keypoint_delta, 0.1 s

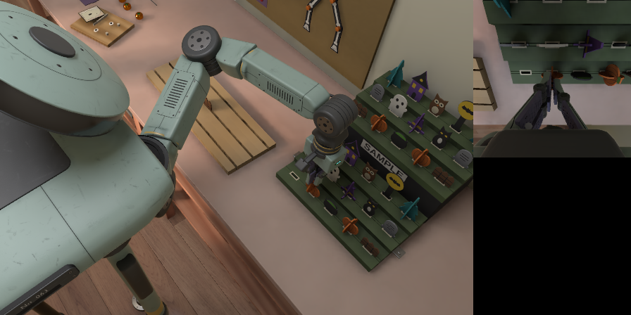R 207 903 555, 0 100 0, 61 0 -79, 2. Base. Camera 1800, 0 83 56, 100 -1 0

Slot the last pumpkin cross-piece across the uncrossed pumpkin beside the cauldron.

R500514500503501496497501504 B500500500
